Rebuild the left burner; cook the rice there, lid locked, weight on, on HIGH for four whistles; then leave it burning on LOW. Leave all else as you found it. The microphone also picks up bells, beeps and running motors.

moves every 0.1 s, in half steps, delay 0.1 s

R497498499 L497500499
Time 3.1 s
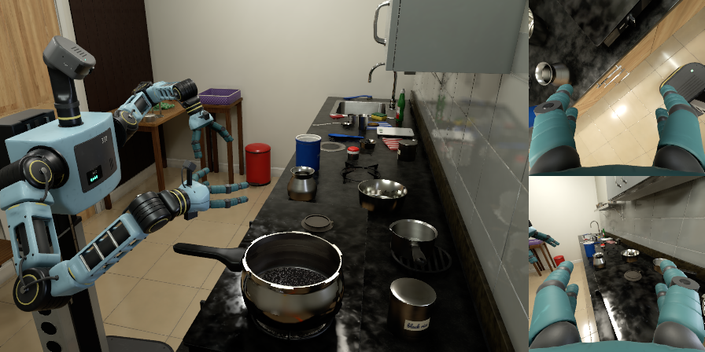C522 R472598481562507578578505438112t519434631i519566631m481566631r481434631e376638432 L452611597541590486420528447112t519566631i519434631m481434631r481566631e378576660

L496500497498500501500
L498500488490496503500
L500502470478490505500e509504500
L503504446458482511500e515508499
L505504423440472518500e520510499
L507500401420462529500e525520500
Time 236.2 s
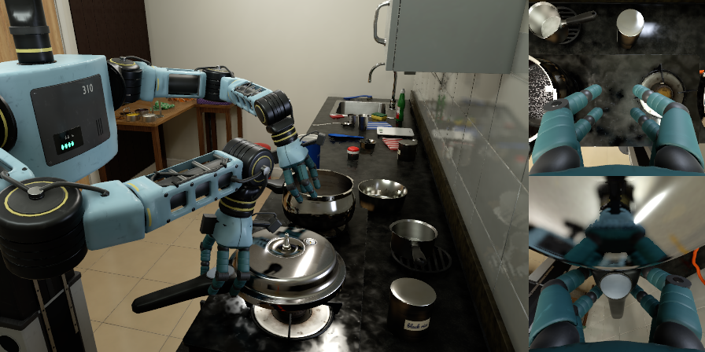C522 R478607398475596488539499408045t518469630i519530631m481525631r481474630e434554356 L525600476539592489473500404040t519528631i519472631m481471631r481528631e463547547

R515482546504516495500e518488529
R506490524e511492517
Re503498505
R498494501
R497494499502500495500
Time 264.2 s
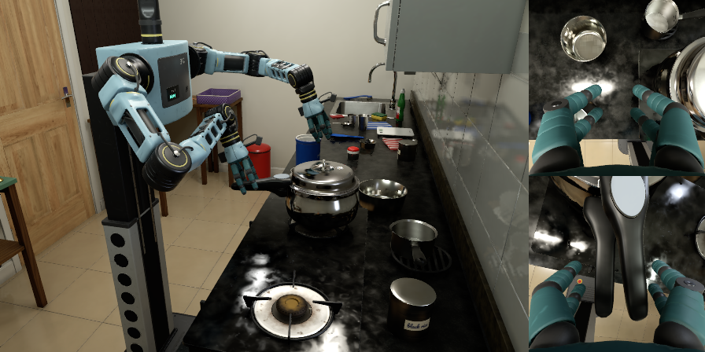C522 R486620534535592481500480402093t519445631i519555631m481555631r481445631e441582474 L551600593539592489473500404040t519528631i519472631m481471631r481528631e489547664

R500496500479504534500e564462536
R500496500482504525500e560452523
R499496498488502515500
hold
R496498497499500503500
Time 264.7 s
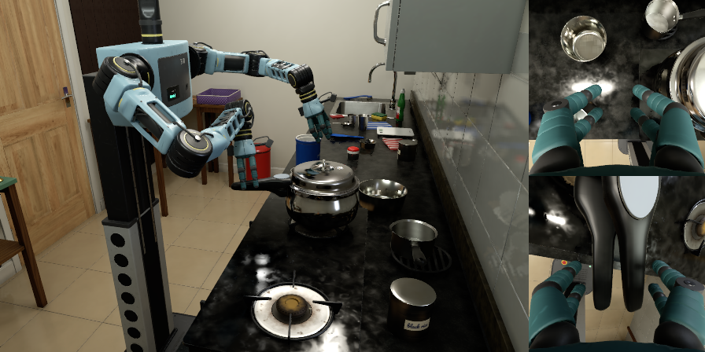C522 R487620534514593467503467406093t519445631i519555631m481555631r481445631e453576481 L551600593539592489473500404040t519528631i519472631m481471631r481528631e489547664

hold
hold
hold
Rt500505500i500495500m500495500r500505500
hold
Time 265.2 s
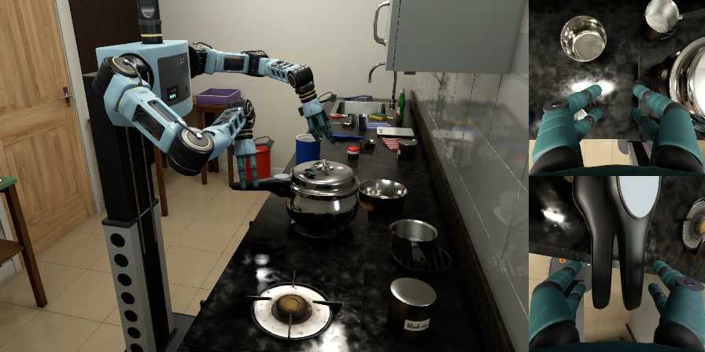C522 R486620534512593466504465406093t519445631i519554631m481554631r481445631e453576481 L550600593539592489473500404040t519528631i519472631m481471631r481528631e489547664

Rt500505500i500495500m500495500r500505500
Rt500505500i500495500m500495500r500505500
Rt500505500i500495500m500495500r500505500
Rt500505500i500495500m500495500r500505500
Rt500505500i500495500m500495500r500505500
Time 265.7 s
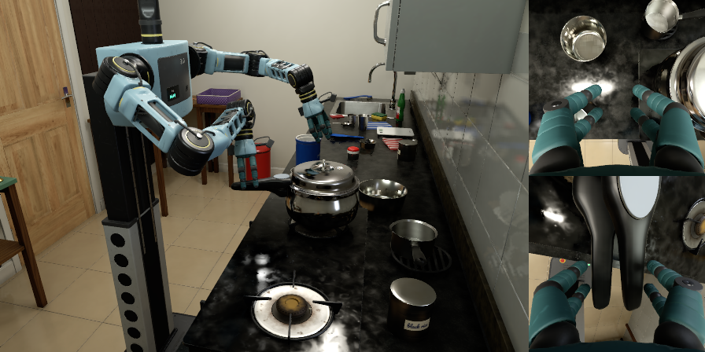C522 R486620534512593466504465406077t519454631i519547631m481547631r481453631e453576481 L551600593539592489473500404040t519528631i519472631m481471631r481528631e489547664

Rt500505500i500495500m500495500r500505500
Rt500505500i500495500m500495500r500505500
Rt500505500i500495500m500495500r500505500
Rt500499500i500499500m500495500r500505500
Rt500499500m500495500r500505500
Rt500512499i500482499m500483499r500517499
Rt500526495i500461492m500463491r500537491
